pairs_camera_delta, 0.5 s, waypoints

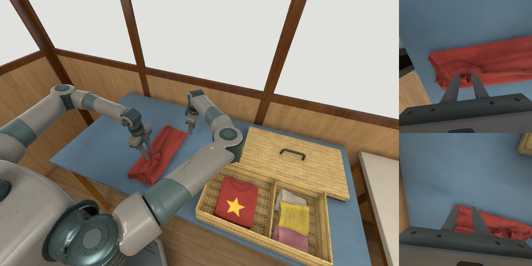R -47 -20 1064, -13 57 81, -30 76 -58, 37. L -275 118 984, 12 72 68, 38 -67 64, 34. Base. Camera 1658, 1 -69 -72

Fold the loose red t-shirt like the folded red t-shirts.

R: position x=+0 y=+0 z=+0 | L: position x=+8 y=+26 z=+18 rotation rx=+0.0 ry=+0.2 rz=-0.1 | base forward=+0 left=+0 turn_left=+0.0
